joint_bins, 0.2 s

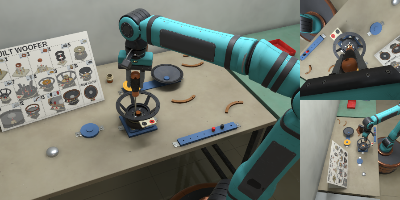R joints -40 -16 110 2 86 59, 388 281 221, -3 2 -100, 33 95 1, 33. Camera -450 467 901, 72 -21 -66, -25 -97 3

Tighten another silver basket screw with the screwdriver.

127 129 127 126 131 47 54
